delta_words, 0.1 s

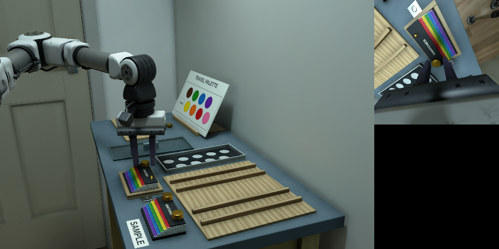R -114 362 822, 0 100 0, -100 0 3, 31. Base. Camera 407, -1 31 95, 100 2 0

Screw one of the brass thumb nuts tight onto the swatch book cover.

R right 0 ccw 26
